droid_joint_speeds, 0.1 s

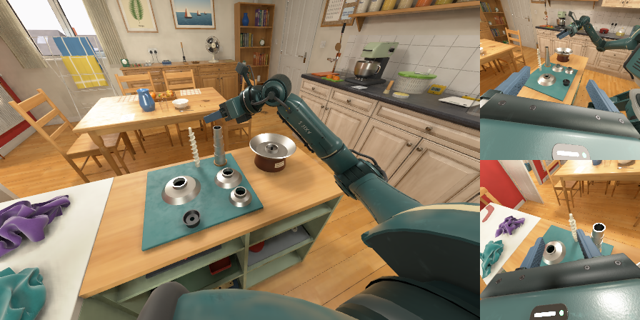R joints 57 39 -31 104 -114 67 7, 589 -138 311, 66 59 -47, 63 -77 -8, 63. L joints 2 56 43 107 -49 88 -53, 362 362 357, 40 -90 -17, -91 -37 -17, 110. Torso joints 372. Base. Head -22 38. Camera 109 -32 513, 73 -29 -62, -37 -93 0

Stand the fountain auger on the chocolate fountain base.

[0.16, -0.51, -0.43, -0.49, -0.99, -0.05, 0.52, 0.46, 0.00, 0.00, 0.00, 0.00, 0.00, 0.00, 0.00, 0.00, 0.000, 0.000, 0.000, 0.00, 0.00, 0.00]
